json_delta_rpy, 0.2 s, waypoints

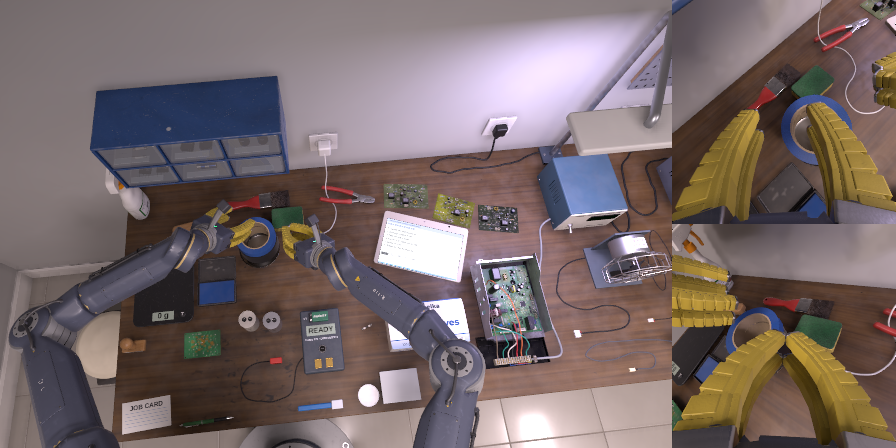R 683 255 146, 31 80 -51, 75 -54 -39, 0. L 657 390 163, 69 -9 -71, -16 -99 -4, 55. Camera 322 -41 1312, 35 15 -93, 39 -92 0

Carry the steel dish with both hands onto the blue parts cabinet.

{"right": {"position": {"x": 0.1, "y": 0.0, "z": 0.0}, "rotation": {"roll": 0.0, "pitch": 0.1, "yaw": 0.0}}, "left": {"position": {"x": 0.2, "y": -0.3, "z": 1.9}, "rotation": {"roll": -0.2, "pitch": 0.3, "yaw": -0.1}}}
